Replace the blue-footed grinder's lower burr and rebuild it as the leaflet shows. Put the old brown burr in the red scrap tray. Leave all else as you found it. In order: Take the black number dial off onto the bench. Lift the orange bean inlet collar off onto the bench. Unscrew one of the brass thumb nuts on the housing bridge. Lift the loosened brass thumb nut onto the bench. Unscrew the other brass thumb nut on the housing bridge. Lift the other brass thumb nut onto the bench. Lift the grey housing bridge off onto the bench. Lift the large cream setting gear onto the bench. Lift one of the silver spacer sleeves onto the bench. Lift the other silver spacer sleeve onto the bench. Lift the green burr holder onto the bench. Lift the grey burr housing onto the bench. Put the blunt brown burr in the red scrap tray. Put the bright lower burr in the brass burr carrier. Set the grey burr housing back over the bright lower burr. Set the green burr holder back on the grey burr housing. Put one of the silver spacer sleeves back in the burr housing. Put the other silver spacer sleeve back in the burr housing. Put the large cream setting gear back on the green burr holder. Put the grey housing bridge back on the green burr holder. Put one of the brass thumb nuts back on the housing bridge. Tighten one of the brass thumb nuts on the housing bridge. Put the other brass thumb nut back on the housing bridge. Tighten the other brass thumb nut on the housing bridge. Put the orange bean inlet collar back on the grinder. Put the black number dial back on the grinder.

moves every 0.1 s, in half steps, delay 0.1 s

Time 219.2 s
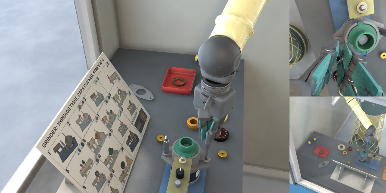C539 R531645387500600500428500570009e599527466

R500552500
R500542500
R502528498
R502516498
hold
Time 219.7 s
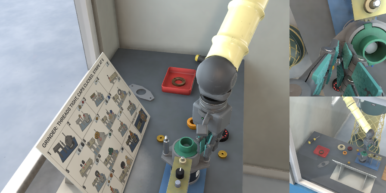C539 R531655387500600500429500570009e596532465

hold
R500502500500500500520
hold
hold
R500500500
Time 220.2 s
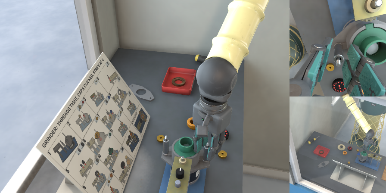C539 R531655387500600500429500570030e596532465

R500496500
R500482500
R500464500
R502450498e513480510
R502448500
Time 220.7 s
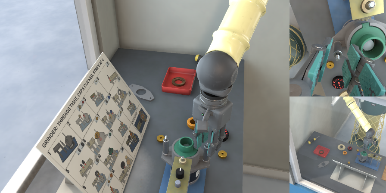C539 R532649387499600500428500570030e598529466

R503458509
R505470519500498500532
R514482541500496500500
R518490564500494500500e525492557
R525502581500492498500e529500572
